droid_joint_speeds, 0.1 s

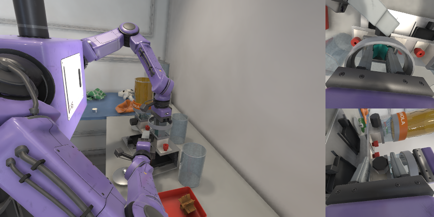R joints 54 33 74 107 81 -28 -107, 362 121 140, 24 97 0, 1 0 100, 50. L joints 120 34 45 118 -60 -66 105, 422 135 164, 1 1 -100, -28 96 1, 33. Torso joints 778. Base. Camera 253 -525 538, 24 90 -36, 97 -22 8

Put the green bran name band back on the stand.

[0.03, 0.10, -0.05, 0.07, -0.06, -0.05, 0.08, 0.47, 0.06, 0.02, 0.02, 0.01, 0.09, -0.06, -0.02, 0.52, 0.000, 0.000, 0.000, 0.00]
